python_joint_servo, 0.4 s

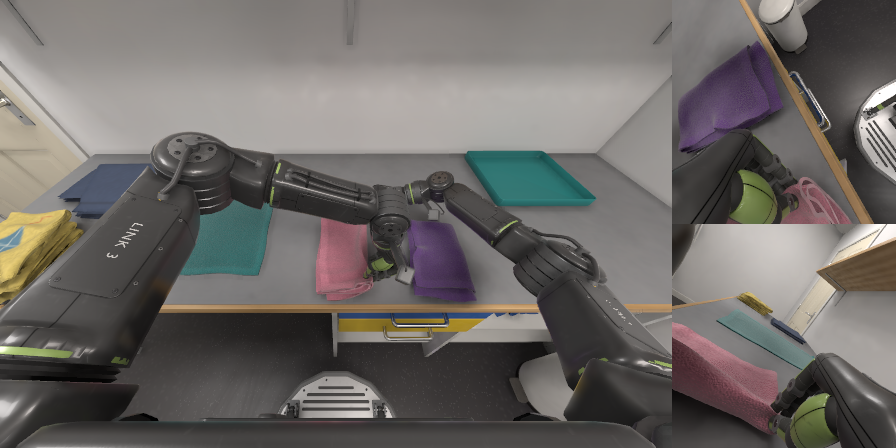R joints 60 32 -65 59 131 -62 -80, 564 -88 855, 0 49 -87, 14 86 49, 0, tips 16 33 124, 21 49 125, 4 49 126, -13 47 122, -28 49 110. L joints 95 -2 -107 92 89 -64 12, 368 -92 854, -1 48 -88, -15 87 47, 1, tips 13 -32 124, 21 -48 125, 3 -48 126, -13 -47 122, -28 -49 110. Torso joints 386. Base. Head 0 49. Camera 102 -2 1352, 66 0 -75, 0 -100 0
right.servo_j([1.054, 0.557, -1.135, 1.032, 2.283, -1.075, -1.394])
right.gripper.move(0.000)
right.move_thumb(0.016, 0.033, 0.124)
right.move_index(0.021, 0.049, 0.125)
right.move_middle(0.004, 0.049, 0.126)
right.move_ring(-0.013, 0.047, 0.122)
right.move_little(-0.028, 0.049, 0.110)
left.servo_j([1.656, -0.033, -1.876, 1.601, 1.547, -1.122, 0.204])
left.gripper.move(0.001)
left.move_thumb(0.013, -0.032, 0.124)
left.move_index(0.021, -0.048, 0.125)
left.move_middle(0.003, -0.048, 0.126)
left.move_ring(-0.013, -0.047, 0.122)
left.move_little(-0.028, -0.049, 0.110)
torso.move(0.386)
base.move(0.000, 0.000, 0.000)
head.move(-0.001, 0.849)

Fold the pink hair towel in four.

right.servo_j([1.061, 0.564, -1.173, 1.004, 2.261, -1.081, -1.410])
right.gripper.move(0.001)
right.move_thumb(0.022, 0.077, 0.100)
right.move_index(0.018, 0.023, 0.111)
right.move_middle(0.005, 0.034, 0.118)
left.servo_j([1.545, -0.023, -1.819, 1.583, 1.428, -1.125, 0.210])
left.gripper.move(0.000)
left.move_thumb(0.021, -0.075, 0.101)
left.move_index(0.018, -0.023, 0.111)
left.move_middle(0.005, -0.035, 0.118)
left.move_ring(-0.013, -0.047, 0.121)
torso.move(0.385)
head.move(0.001, 0.849)
